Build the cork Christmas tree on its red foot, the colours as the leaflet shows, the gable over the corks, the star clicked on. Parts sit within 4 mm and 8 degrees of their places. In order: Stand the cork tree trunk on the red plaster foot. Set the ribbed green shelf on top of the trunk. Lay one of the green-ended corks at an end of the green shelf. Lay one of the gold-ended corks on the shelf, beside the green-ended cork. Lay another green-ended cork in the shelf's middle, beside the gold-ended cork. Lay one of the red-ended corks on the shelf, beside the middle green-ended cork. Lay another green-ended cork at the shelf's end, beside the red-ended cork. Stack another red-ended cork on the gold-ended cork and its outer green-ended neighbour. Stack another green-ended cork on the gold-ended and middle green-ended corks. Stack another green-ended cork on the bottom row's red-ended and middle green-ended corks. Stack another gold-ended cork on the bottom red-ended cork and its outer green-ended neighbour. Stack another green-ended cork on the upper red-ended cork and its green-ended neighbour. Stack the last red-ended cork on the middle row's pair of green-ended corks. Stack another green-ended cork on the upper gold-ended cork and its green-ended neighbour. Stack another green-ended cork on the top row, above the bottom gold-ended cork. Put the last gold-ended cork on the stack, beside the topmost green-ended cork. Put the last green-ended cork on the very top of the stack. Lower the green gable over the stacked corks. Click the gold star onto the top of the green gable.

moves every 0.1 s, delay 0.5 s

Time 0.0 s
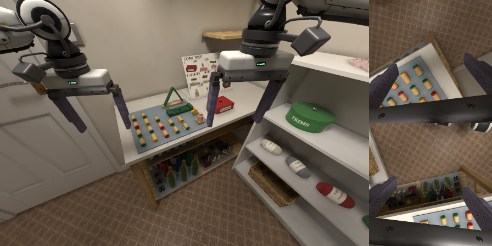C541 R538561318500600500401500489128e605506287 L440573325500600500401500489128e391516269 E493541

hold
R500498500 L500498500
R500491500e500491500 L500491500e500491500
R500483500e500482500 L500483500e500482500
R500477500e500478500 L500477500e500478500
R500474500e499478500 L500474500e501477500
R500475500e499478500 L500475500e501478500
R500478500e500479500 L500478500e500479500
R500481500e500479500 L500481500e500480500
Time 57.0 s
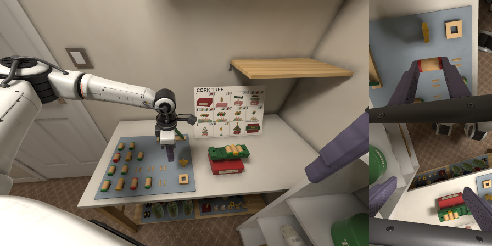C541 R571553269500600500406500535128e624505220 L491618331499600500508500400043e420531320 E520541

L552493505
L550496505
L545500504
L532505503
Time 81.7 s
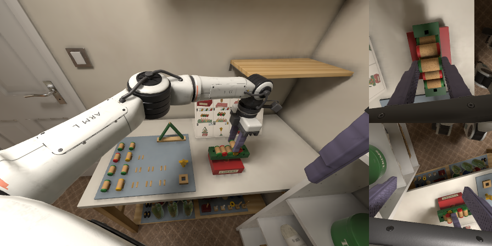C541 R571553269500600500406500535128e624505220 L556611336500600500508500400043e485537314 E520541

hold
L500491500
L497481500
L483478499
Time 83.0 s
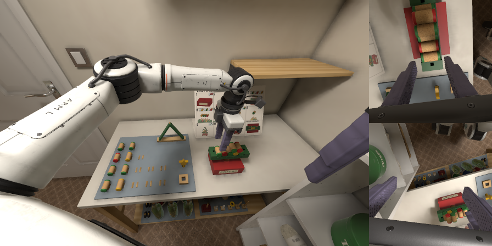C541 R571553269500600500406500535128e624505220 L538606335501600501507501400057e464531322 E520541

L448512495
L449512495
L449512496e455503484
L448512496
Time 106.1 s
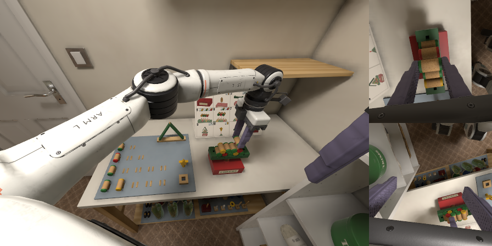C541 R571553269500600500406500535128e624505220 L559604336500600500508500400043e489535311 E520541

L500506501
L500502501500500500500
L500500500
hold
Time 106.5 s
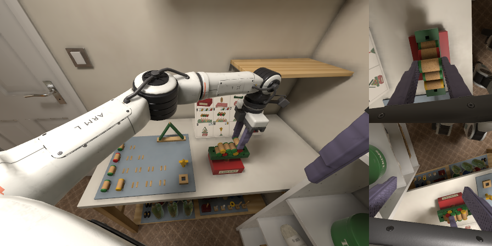C541 R571553269500600500406500535128e624505220 L559607336500600500507500400043e489536311 E520541

hold
hold
hold
L500490500
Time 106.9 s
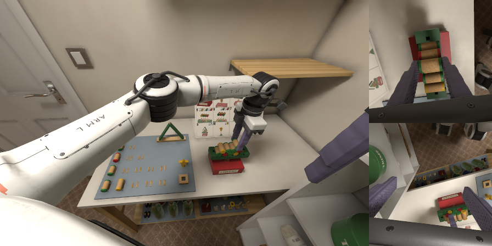C541 R571553269500600500406500535128e624505220 L559609337500600500507500400053e489537311 E520541

L496480500
L480478501
L462484502500500500503
L450493503
L446502502e444493520
L445508501e445497515
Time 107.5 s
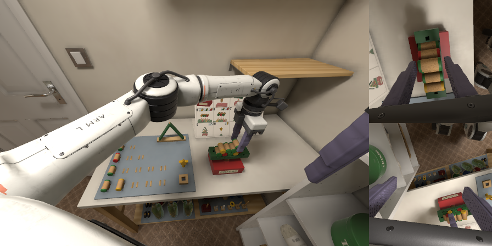C541 R571553269500600500406500535128e624505220 L559607336500600500507500400054e489536311 E520541

L445511501e445500510
L445513502e447503506
L445513502e448504502
L445513502e449504498
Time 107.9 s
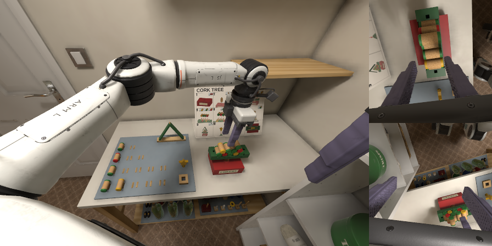C541 R571553269500600500406500535128e624505220 L545600337500600501507501400054e472530319 E520541

L445513502e449504494
L446512502
L446513502
L446513502
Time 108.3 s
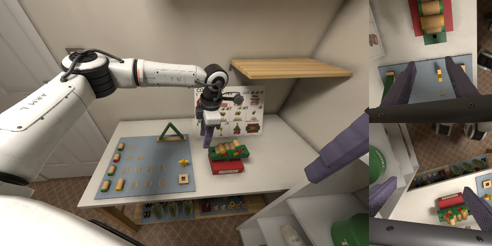C541 R571553269500600500406500535128e624505220 L522605338500600501507501400057e448530324 E520541

L446513502
L446512502
L446512502
L446513502e462505473
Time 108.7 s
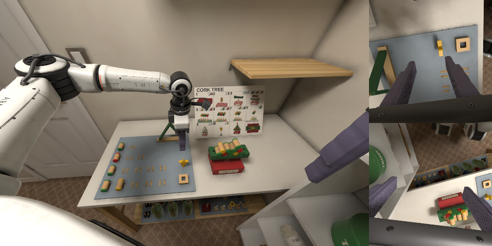C541 R571553269500600500406500535128e624505220 L498610339501600501507501400057e425532321 E520541

L446513502
L446512502
L446513502
L446513502
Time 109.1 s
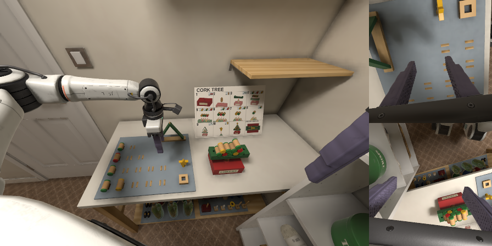C541 R571553269500600500406500535128e624505220 L471616340500600501507501400057e400537310 E520541

L447514502
L450514502
L454515501
L466514501
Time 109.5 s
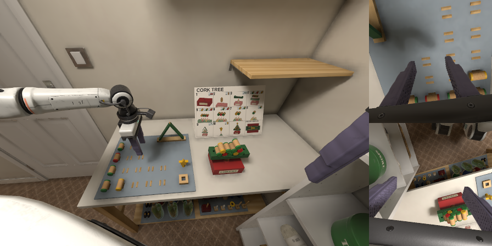C541 R571553269500600500406500535128e624505220 L447622341500600501507501400057e385540297 E520541

L478511501
L490506501
hold
L500500500
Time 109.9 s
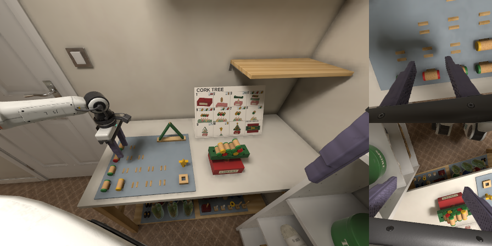C541 R571553269500600500406500535128e624505220 L427627342500600500507500400057e378542287 E520541

hold
L500502500
L499511500
L498520500499499500500
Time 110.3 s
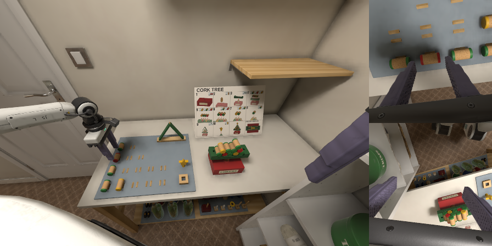C541 R571553269500600500406500535128e624505220 L417632342500600500507500400057e376543283 E520541

L499523501
L500521500
L499513500
hold
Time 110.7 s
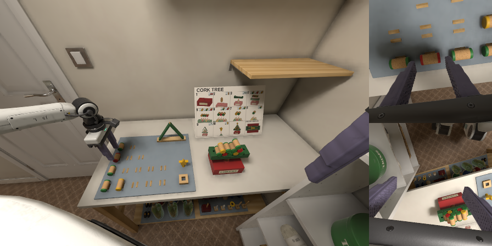C541 R571553269500600500406500535128e624505220 L416633342500600501507501400057e376543283 E520541

L500500500
L500500500501500500474
hold
hold
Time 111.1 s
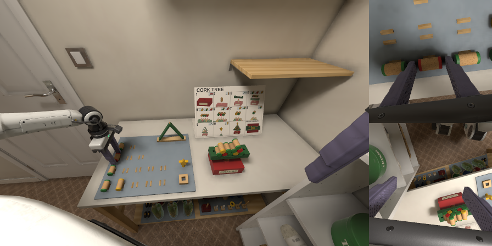C541 R571553269500600500406500535128e624505220 L416642342500600499508499400057e377544286 E520541

hold
hold
hold
hold
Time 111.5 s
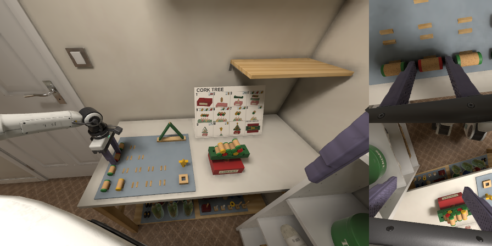C541 R571553269500600500406500535128e624505220 L416642343500600500508500400057e377544285 E520541

hold
L501490500
L505479500
L516471500
L528468499499500500500
L539471498e509493517
Re500498500 L546477498e515491524
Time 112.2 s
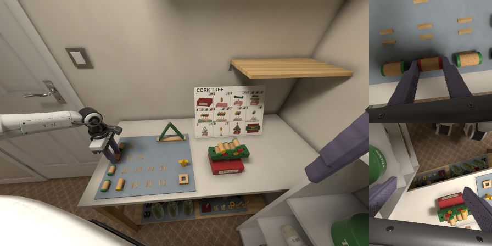C541 R571553269500600500406500535128e624505220 L416642342500600500508500400043e377544285 E520541

L550482498e519492527
L552486497e521492528
L553488498e527491531
L553489498
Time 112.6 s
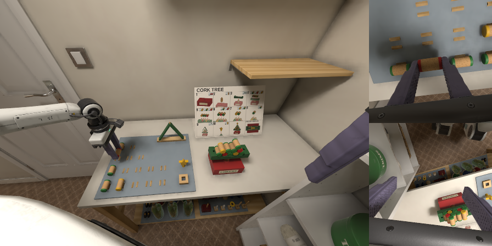C541 R571553269500600500406500535128e624505220 L423631342500600500508500400043e377543286 E520541

L552490498
L552490497
L553490498
L553490498
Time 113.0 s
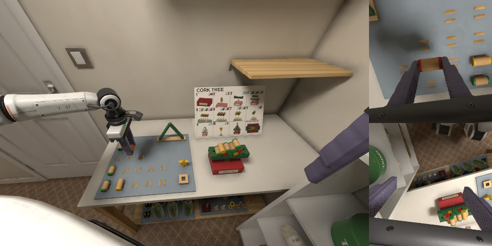C541 R571553269500600500406500535128e624505220 L447622341499600500508500400043e389539301 E520541

L553490498
L552490498e544491518
L552490497
L553489497
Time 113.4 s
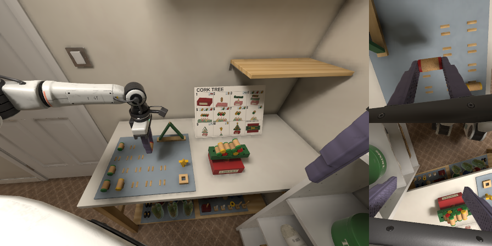C541 R571553269500600500406500535128e624504220 L467617340499600500508500400043e400536310 E520541

L553489498
L552490498
L552490498
L553490498
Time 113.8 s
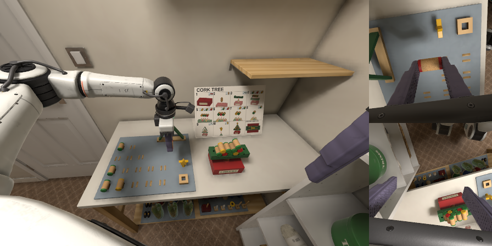C541 R571553269500600500406500535128e624504220 L493613339499600500508500400043e424532321 E520541

L553490498
L552491498
L550493498
L546495498
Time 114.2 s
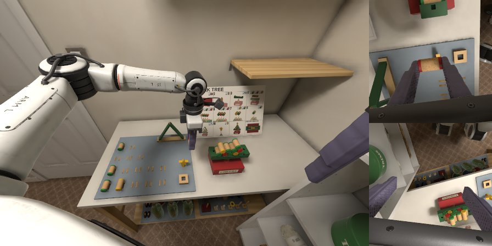C541 R571553269500600500406500535128e624504220 L516608338499600499508499400043e446531324 E520541

L535499499
L522502500
L510503501
hold
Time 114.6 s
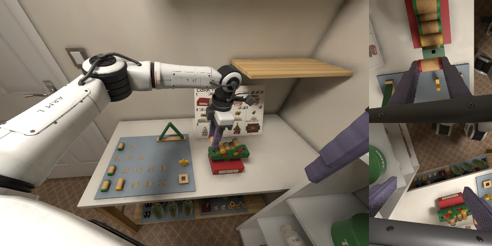C541 R571553269500600500406500535128e624504220 L536604337499600499508499400043e463531322 E520541

hold
L500500500
hold
L501505500
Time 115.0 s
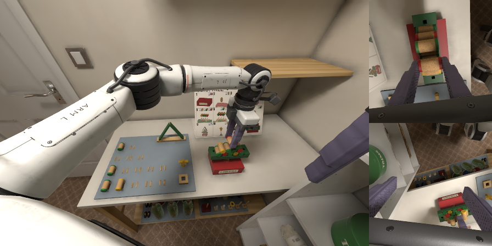C541 R571553269500600500406500535128e624504220 L552603336499600499508500400043e480533316 E520541

L501509500500501500500
L501511500
L500510501500500500511
hold
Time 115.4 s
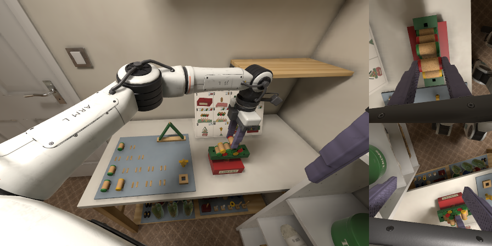C541 R571553269500600500406500535128e624504220 L553604336500600500508500400043e480533316 E520541

L500502500
hold
hold
hold
